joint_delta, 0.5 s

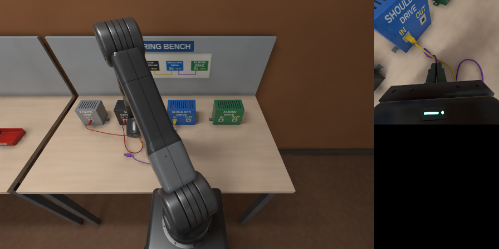R joints -30 57 98 111 -43 -39, 474 103 52, 40 -51 -76, -79 -62 0, 3. Torso joints 537. Base. Head 0 48. Camera -89 1 777, 67 0 -74, 0 -100 0

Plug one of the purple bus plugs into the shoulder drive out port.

R531488525461519509497 B500500500
